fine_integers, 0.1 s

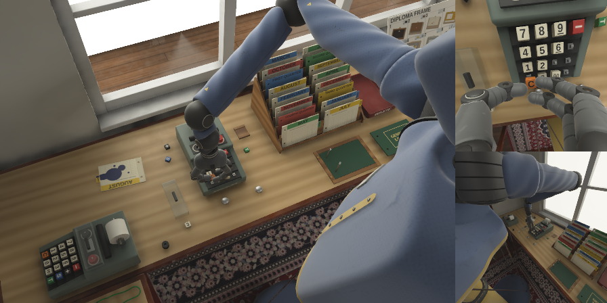R 604 -100 93, -5 -5 -100, -64 -77 7, 6, tips 0 -18 159, 15 16 161, -15 5 159. Base. Camera 177 454 1357, 30 -45 -84, -80 -60 3
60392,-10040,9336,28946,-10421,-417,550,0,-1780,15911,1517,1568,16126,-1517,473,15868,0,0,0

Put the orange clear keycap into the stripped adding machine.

60316,-9982,8969,28945,-10419,-417,0,0,-1364,15701,1517,987,15836,-1517,526,15879,1,-6,-4
